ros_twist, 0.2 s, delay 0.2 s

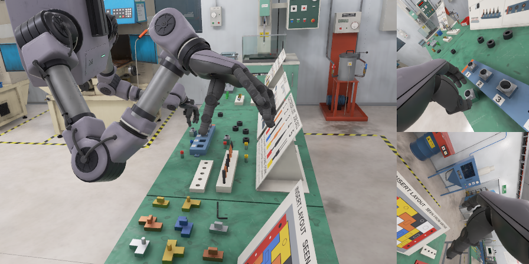R 483 -506 468, 2 -57 -82, 95 -23 19, 96, tips 15 -12 123, 26 105 124, 5 106 125, -16 106 122, -40 102 103. L 336 552 82, 1 0 -100, -47 -88 0, 38, tips 14 -20 124, 23 -73 125, 5 -73 125, -11 -40 66, -27 -38 59. Base. Camera 444 -1020 666, -5 93 -38, 100 3 -6

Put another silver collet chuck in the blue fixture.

right_twist: {linear: {x: 0.000, y: 0.000, z: 0.000}, angular: {x: 0.00, y: 0.00, z: 0.00}}
right_gripper: {position: 0.096}
right_thumb: {thumb_x: 0.000, thumb_y: 0.000, thumb_z: 0.000}
right_index: {index_x: 0.000, index_y: 0.000, index_z: 0.000}
right_middle: {middle_x: 0.000, middle_y: 0.000, middle_z: 0.000}
right_ring: {ring_x: 0.000, ring_y: 0.000, ring_z: 0.000}
right_little: {little_x: 0.000, little_y: 0.000, little_z: 0.000}
left_twist: {linear: {x: 0.000, y: 0.004, z: -0.009}, angular: {x: -0.02, y: 0.02, z: 0.16}}
left_gripper: {position: 0.038}
left_thumb: {thumb_x: 0.000, thumb_y: 0.000, thumb_z: 0.000}
left_index: {index_x: 0.000, index_y: 0.000, index_z: 0.000}
left_middle: {middle_x: 0.000, middle_y: 0.000, middle_z: 0.000}
left_ring: {ring_x: 0.000, ring_y: 0.000, ring_z: 0.000}
left_little: {little_x: 0.000, little_y: 0.000, little_z: 0.000}
cmd_vel: {linear: {x: 0.000, y: 0.000}, angular: {z: 0.00}}
